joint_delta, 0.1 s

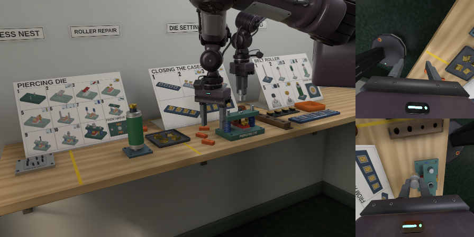R joints 125 30 -127 114 -62 20 -69, 437 -133 165, -1 0 -100, -85 53 0, 24. L joints 114 48 -123 121 -70 6 64, 404 200 119, 0 0 -100, 100 -10 0, 59. Torso joints 781. Base. Camera -5 998 399, 55 -79 -28, -83 -55 -5

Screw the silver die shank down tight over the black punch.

R513469494504527513350476 L501500500501499501500500 T499 B500500500
